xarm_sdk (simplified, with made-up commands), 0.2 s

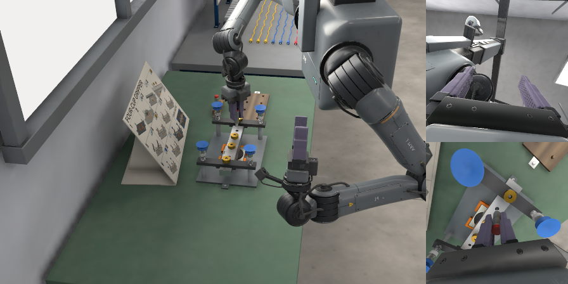R 265 -333 135, 0 0 -100, -87 -50 1, 17. L 176 293 479, -10 -30 95, 20 93 32, 94. Base. Camera 433 1377 1191, -4 -83 -56, -100 7 -4
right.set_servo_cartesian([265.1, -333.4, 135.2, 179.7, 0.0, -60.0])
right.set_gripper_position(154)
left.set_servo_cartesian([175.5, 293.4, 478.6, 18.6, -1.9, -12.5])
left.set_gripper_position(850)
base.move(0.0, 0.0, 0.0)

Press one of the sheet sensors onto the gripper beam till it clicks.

right.set_servo_cartesian([265.5, -333.5, 124.4, 179.8, -0.1, -60.0])
right.set_gripper_position(3)
left.set_servo_cartesian([175.5, 293.5, 478.7, 18.6, -1.8, -12.5])
base.move(-0.1, 0.1, 0.0)
